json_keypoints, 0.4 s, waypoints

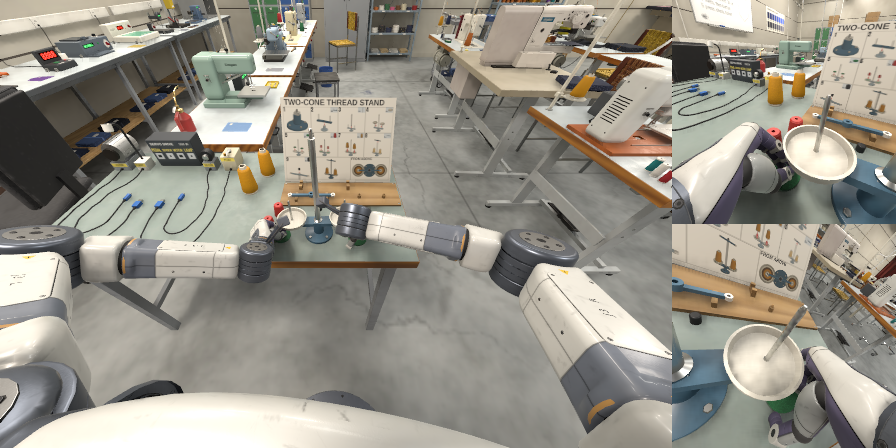R 571 12 6, 6 12 -99, 88 -47 0, 39, tips 15 10 115, 15 85 117, 6 43 74, -10 40 66, -21 39 60. L 544 245 21, 59 -28 -76, -58 -80 -15, 0, tips 15 -42 124, 24 -51 126, 7 -50 125, -10 -41 60, -21 -41 54. Camera 125 12 559, 66 10 -74, 15 -99 0
{"right": {"points": [563.6, -2.4, 125.1, 544.9, 25.9, 6.3, 596.8, -1.6, 6.1], "thumb": [15.1, 10.2, 115.1], "index": [15.3, 84.7, 116.8], "middle": [6.1, 43.2, 74.4], "ring": [-9.8, 40.0, 66.2], "little": [-21.3, 39.2, 59.7]}, "left": {"points": [473.6, 279.3, 111.7, 538.6, 237.4, 19.4, 550.1, 253.4, 22.4], "thumb": [15.4, -41.6, 123.9], "index": [23.7, -50.7, 125.6], "middle": [6.8, -50.0, 124.8], "ring": [-9.6, -40.8, 60.1], "little": [-21.2, -40.6, 54.3]}}

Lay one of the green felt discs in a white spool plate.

{"right": {"points": [563.7, -2.3, 117.8, 543.6, 26.1, -1.1, 598.3, -3.0, -1.2], "thumb": [15.0, 7.5, 117.3], "index": [15.4, 84.5, 116.9], "middle": [6.0, 43.0, 74.4], "ring": [-9.8, 40.1, 66.4], "little": [-20.9, 38.5, 59.3]}, "left": {"points": [474.6, 279.1, 110.2, 539.5, 237.1, 17.8, 551.0, 253.2, 20.7], "thumb": [15.3, -45.7, 122.7], "index": [23.5, -48.8, 124.2], "middle": [6.3, -47.8, 123.9], "ring": [-9.7, -41.0, 60.0], "little": [-20.7, -39.9, 54.3]}}
